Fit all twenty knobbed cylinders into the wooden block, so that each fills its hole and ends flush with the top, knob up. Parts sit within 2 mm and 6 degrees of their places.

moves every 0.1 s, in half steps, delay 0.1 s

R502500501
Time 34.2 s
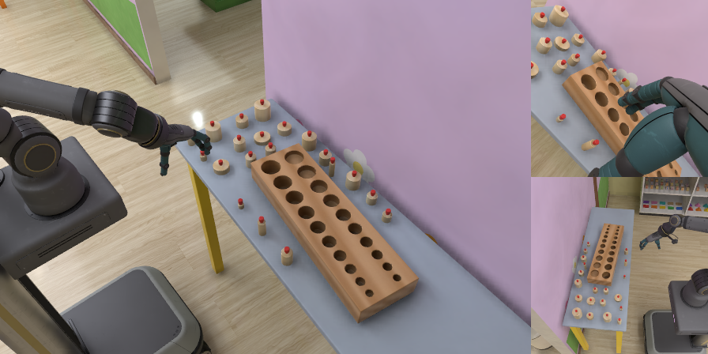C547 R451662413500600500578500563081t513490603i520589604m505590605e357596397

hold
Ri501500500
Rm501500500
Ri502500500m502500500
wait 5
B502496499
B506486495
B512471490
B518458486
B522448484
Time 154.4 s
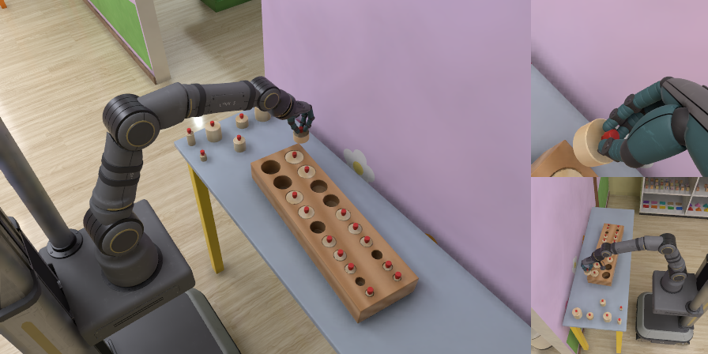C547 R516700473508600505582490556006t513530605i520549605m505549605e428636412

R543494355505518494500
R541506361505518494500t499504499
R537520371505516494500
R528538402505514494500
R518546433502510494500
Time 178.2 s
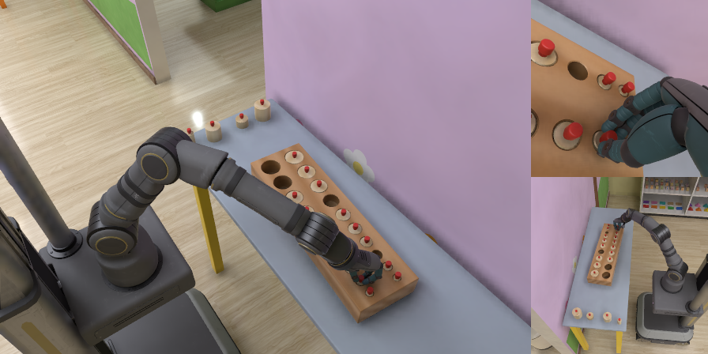C547 R542715373499600501600501500006t513528605i520547606m505546606e447645399

hold
Rt501505498i499497499m500498499
R500502500t500502500i500499500m500499500
Rt500499500i500501500m500501500
Rt500499500i500501500m500502500
Rt500498500i500502500m500502500
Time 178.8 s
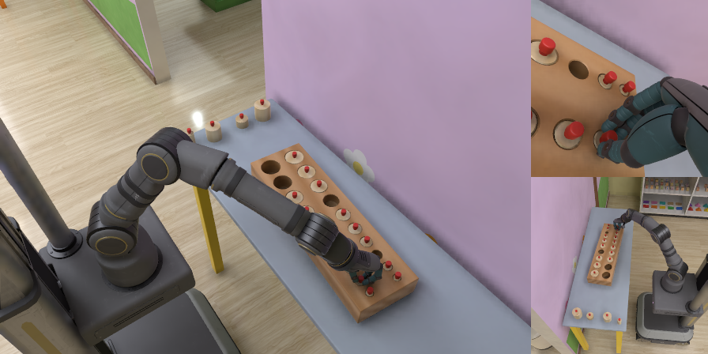C547 R542715373499600502600501500008t512527605i520548606m505547606e447645399

R502498501t500497500i500503500m500503500
R502484501t500495500i500506500m500507500
R499470504t500491499i500510499m500511499
R485462521500494500500t500492499i500510499m500511499
R469462545500488500500
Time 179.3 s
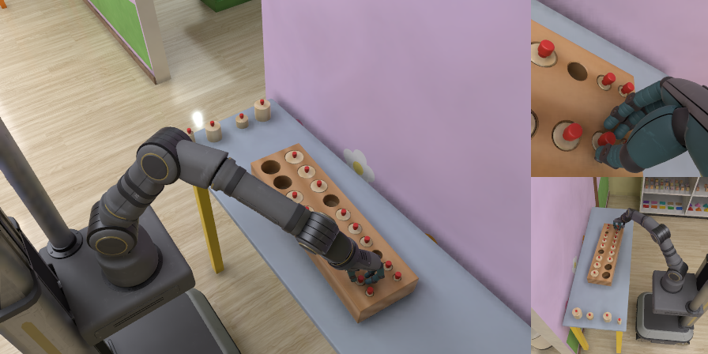C547 R542713373499600502600501500023t512520605i520557605m505556605e446644399

R447472575500482500500
R431480598498476499500
R421490614497472500500
R415496621497470500500
R415500624499470502500
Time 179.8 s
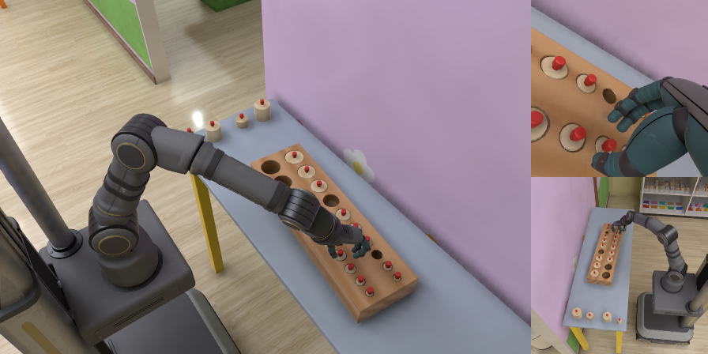C547 R531708389500600500599500513032t512517604i520562605m505562605e432636401

R415502624500470500500
R414502623500470500500
R414502623500470500500
R414502623500470500500
R415502624502470501500
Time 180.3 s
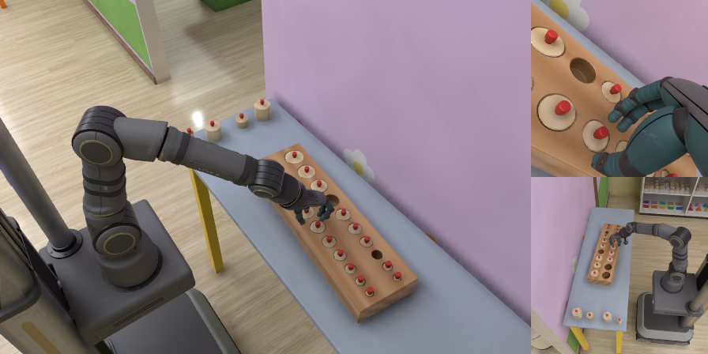C547 R514708414501600500594500533032t512517604i520562605m505562605e417632399

R414504623500470503500
R414502623500470503500
R414502623502470501500
R414502623500470500500
R415504624500470500500
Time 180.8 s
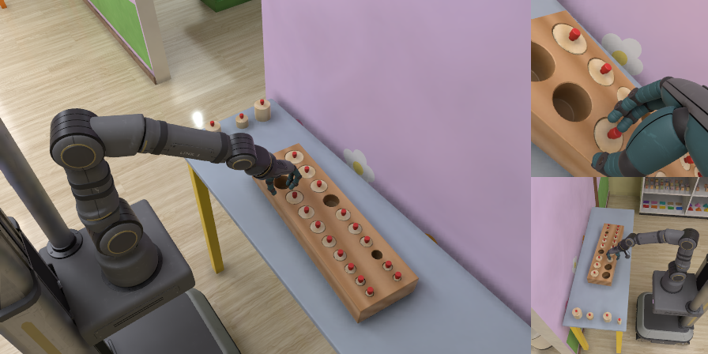C547 R498709438500600500586500551032t512517604i520562605m505562605e409631396

R416504623500470500500
R415502624502470501500
R414502623502470501500
R414502623502472501500
R414502623502470501500
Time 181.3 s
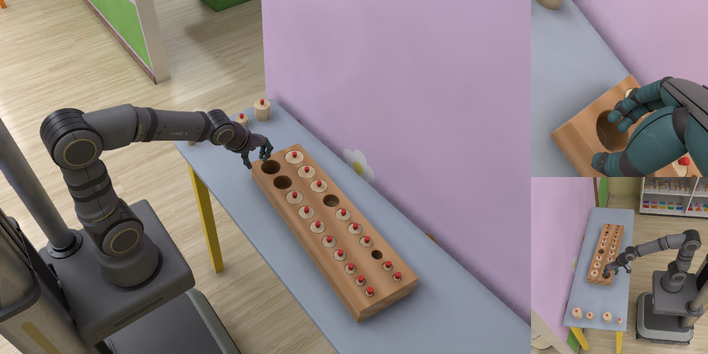C547 R481710463500600500574500568032t512517604i520562605m505562605e408631398

R414502623502470501500
R414504623500470500500
R414504623500470500500
R415504624502470501500
R416504623502470501500
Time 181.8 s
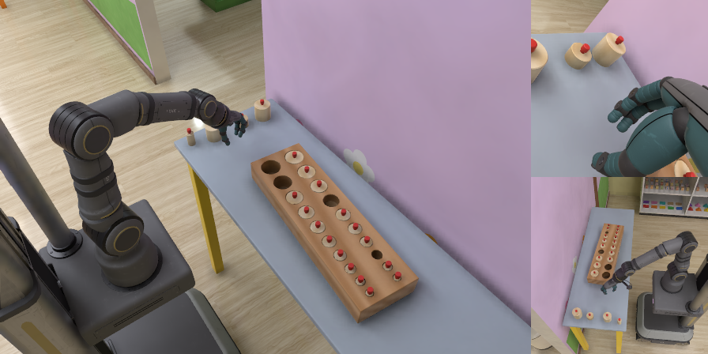C547 R464710487500600499559500581032t512517604i520562605m505562605e413632406

R419508617502472501500
R431514598502476501500
R447518575502482501500
R468514546
hold
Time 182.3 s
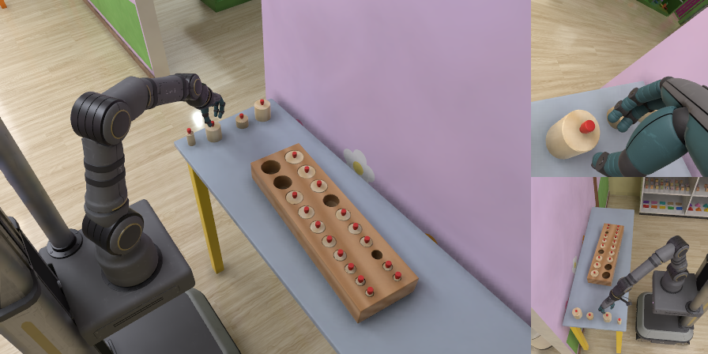C547 R451713508500600500544500590032t512517604i520562605m505562605e417634416

hold
hold
hold
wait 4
R503500497
hold
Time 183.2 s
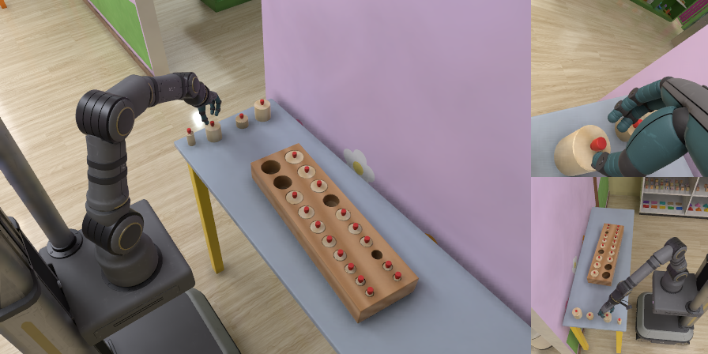C547 R449713509500600500543500590032t512517604i520562605m505562605e417635417

hold
hold
R503510500t501503500i500498500m500498500
R504522501t501505500i500496500m500496500
R504530501i500496500m500496500
R503528500t500504500i500496500m500496500
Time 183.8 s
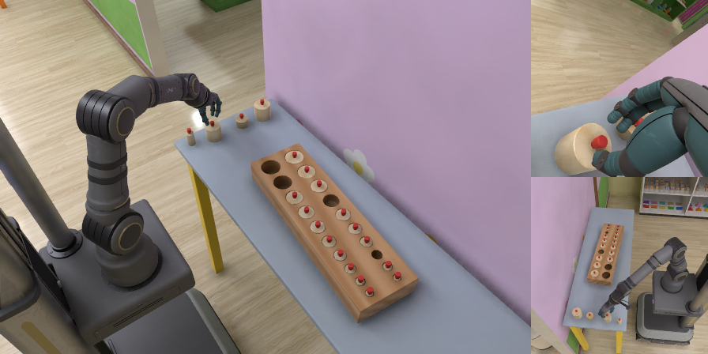C547 R449715509499600500543500590027t513520604i520559605m505559605e418635418

R501520498t500503500i500496500m500496500
Rt500503500i500496500m500496500
Rt500504500i500496500m500496500
Ri500496500m500496500
Rt500504500i500496500m500496500
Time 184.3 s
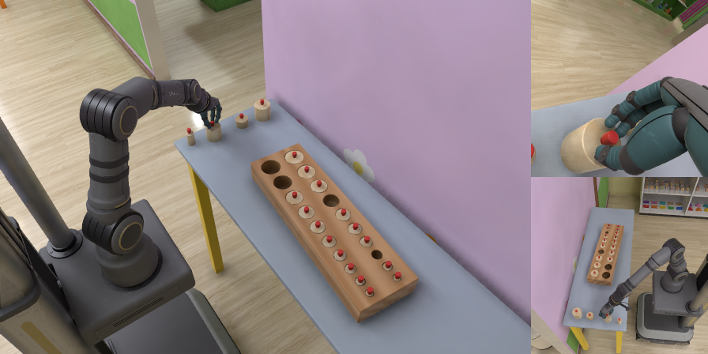C547 R450719509500600500543500590016t513525604i520553605m505553605e418635418

Rt500504500i500495500m500496500
Rt500504500i500495500m500496500
Rt500504500i499495500m500495500
Rt499500500i499498500m500499500
Rt500504499i499499499m500499499
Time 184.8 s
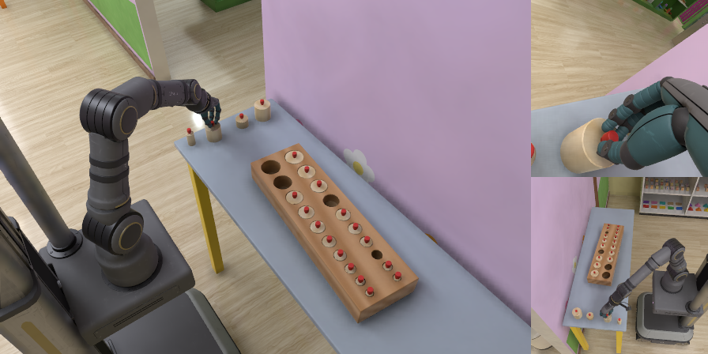C547 R450719509500600500543500590007t513528605i520547606m506548606e418635418

R503496500t500506498i499498499m500499499
R504480498t501508498i500497499m500497499
R508460493
R523438475501506498500
R542424451500512500500t500506498i499496499m499496498
